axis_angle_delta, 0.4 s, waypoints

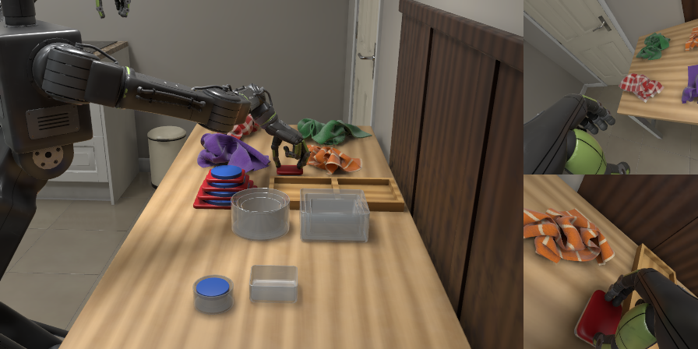R 656 -157 47, 0 -1 -100, 75 -66 1, 45, tips 15 17 125, 23 77 125, 6 77 126, -10 40 66, -22 39 60. L 398 372 445, 0 0 -100, -100 0 0, 55, tips 15 -12 124, 21 -82 126, 4 -82 125, -12 -83 122, -27 -84 109. Base. Camera -322 -1259 591, 58 73 -37, 78 -62 0

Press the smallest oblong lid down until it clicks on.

right position: -0.3 0.1 -2.4; rotation: -0.61 -0.23 0.76 0.1; gripper: 4.7; thumb: 0.0 -0.1 0.0; index: 0.0 0.1 0.1; middle: 0.0 0.0 0.0; ring: 0.0 0.0 0.0; little: 0.0 0.0 0.0
left position: -0.2 0.0 0.1; thumb: 0.0 0.0 0.0; index: 0.0 0.0 0.0; middle: 0.0 0.0 0.0; ring: 0.0 0.0 0.0; little: -0.1 -0.1 0.0
base: 0.0 0.0 0.0
